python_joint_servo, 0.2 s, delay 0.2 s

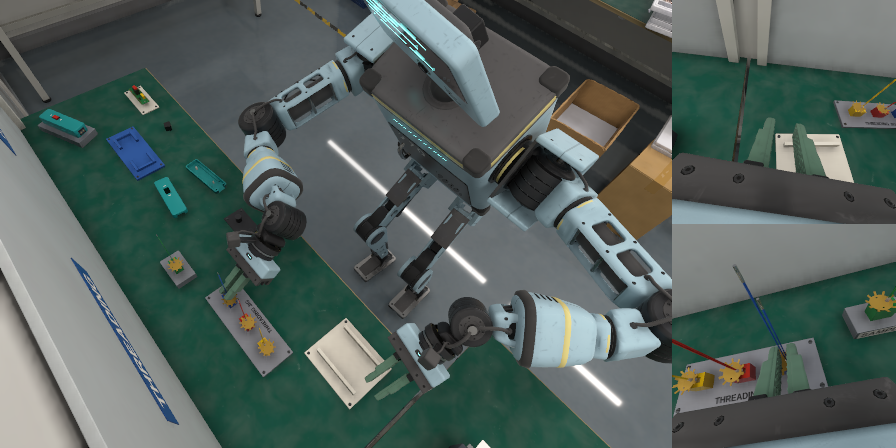R joints 102 17 -75 90 22 -78 -109, 688 -47 861, 79 1 -62, 0 -100 -1, 9. L joints 146 71 -121 124 41 -43 -113, 586 310 922, 80 -16 -57, -20 -98 0, 24. Torso joints 330. Base. Camera 768 334 1702, -38 -37 -85, -75 66 6
right.servo_j([1.784, 0.299, -1.317, 1.563, 0.390, -1.364, -1.907])
right.gripper.move(0.009)
left.servo_j([2.546, 1.235, -2.118, 2.165, 0.715, -0.751, -1.975])
left.gripper.move(0.024)
torso.move(0.330)
base.move(0.000, 0.000, 0.000)

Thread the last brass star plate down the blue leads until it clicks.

right.servo_j([1.770, 0.298, -1.316, 1.544, 0.395, -1.341, -1.907])
